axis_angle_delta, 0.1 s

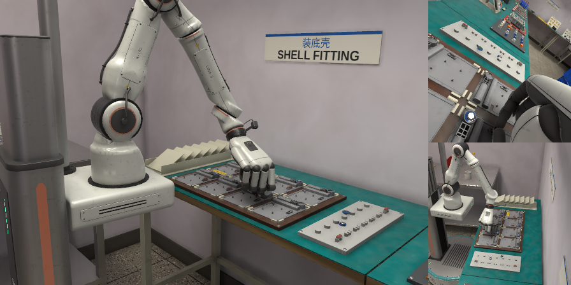R 444 -167 16, 1 0 -100, 1 -100 0, 0, tips 24 55 155, 27 76 157, 9 64 89, -15 61 79, -31 59 72. Base. Camera -341 -998 456, 58 78 -23, 81 -59 2

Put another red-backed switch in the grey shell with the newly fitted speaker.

position: -0.1 -0.1 -0.4; rotation: -0.70 0.43 -0.57 0.9; gripper: 0.1; thumb: 0.3 1.9 -1.1; index: 0.3 -1.9 -1.2; middle: 0.0 -0.1 0.0; ring: 0.0 0.1 0.0; little: 0.1 -0.1 0.1
